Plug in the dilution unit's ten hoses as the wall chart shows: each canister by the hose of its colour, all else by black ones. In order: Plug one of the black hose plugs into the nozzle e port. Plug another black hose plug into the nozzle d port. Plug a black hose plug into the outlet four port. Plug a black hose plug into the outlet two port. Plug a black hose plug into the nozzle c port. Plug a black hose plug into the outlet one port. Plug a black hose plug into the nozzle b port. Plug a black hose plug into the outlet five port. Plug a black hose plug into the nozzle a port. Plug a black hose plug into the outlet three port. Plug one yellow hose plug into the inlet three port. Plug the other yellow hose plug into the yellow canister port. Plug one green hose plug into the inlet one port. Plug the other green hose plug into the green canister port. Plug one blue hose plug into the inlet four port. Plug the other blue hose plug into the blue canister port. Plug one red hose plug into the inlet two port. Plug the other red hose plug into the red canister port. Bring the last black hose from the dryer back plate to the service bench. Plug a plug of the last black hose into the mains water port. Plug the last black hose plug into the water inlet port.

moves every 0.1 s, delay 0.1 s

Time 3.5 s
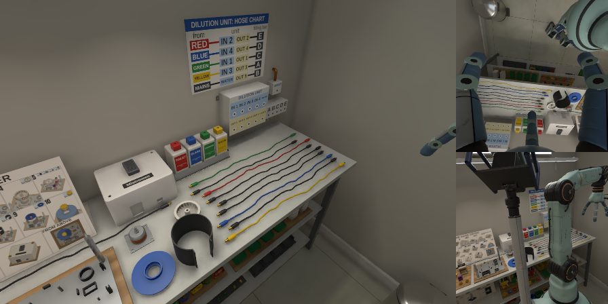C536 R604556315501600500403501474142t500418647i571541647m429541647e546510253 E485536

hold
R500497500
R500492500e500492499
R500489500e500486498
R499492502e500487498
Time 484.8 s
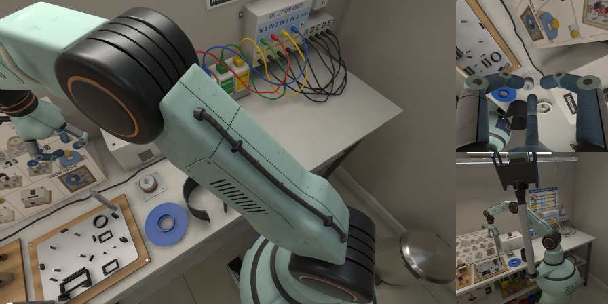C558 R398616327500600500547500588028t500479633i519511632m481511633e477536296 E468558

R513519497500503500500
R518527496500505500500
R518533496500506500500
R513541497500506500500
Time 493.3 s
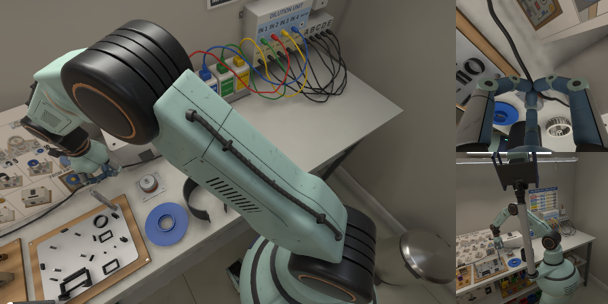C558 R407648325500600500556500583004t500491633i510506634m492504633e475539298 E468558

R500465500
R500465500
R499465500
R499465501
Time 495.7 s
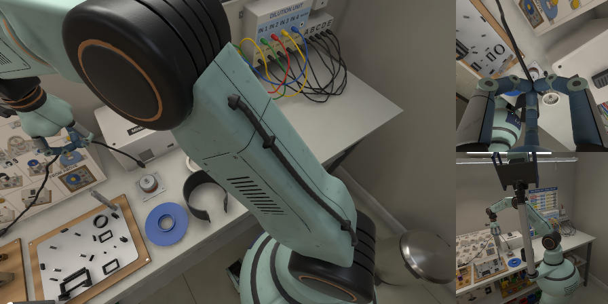C558 R407610325500600500557500582003t500491633i510506634m492504633e485527293 E468558

hold
hold
hold
hold
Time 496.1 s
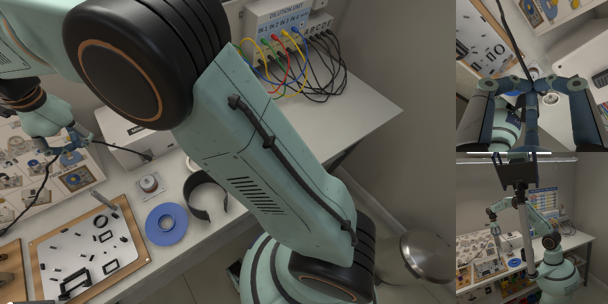C558 R407610325500600500557500582003t500491633i510506634m492504633e485527293 E468558

hold
hold
hold
hold
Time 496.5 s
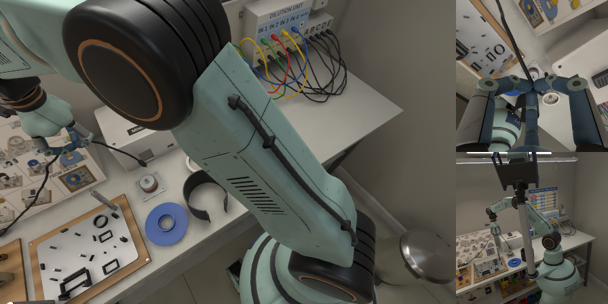C558 R407610325500600500557500582003t500491633i510506634m492504633e485527293 E468558

hold
hold
hold
hold
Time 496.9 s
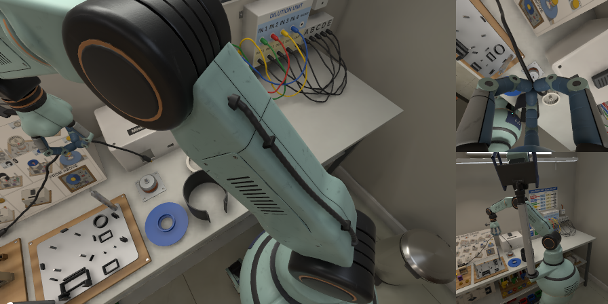C558 R407610325500600500557500582003t500491633i510506634m492504633e485527293 E468558

hold
hold
hold
hold
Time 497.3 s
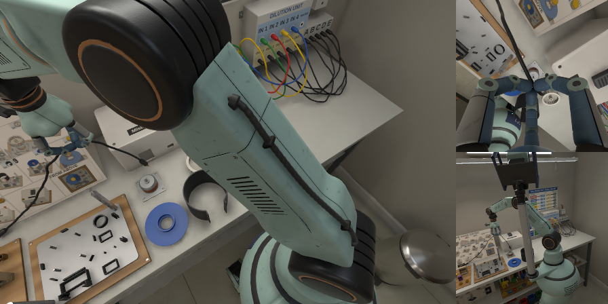C558 R407610325500600500557500582003t500491633i510506634m492504633e485527293 E468558

hold
hold
hold
hold
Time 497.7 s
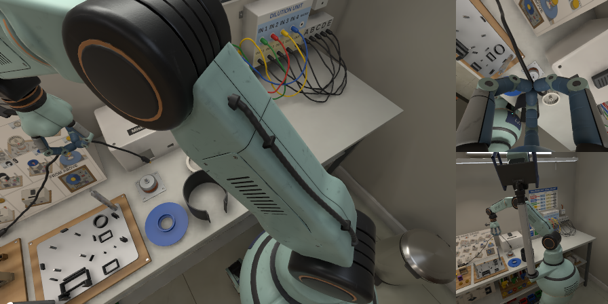C558 R407610325500600500557500582003t500491633i510506634m492504633e485527293 E468558

hold
hold
hold
hold
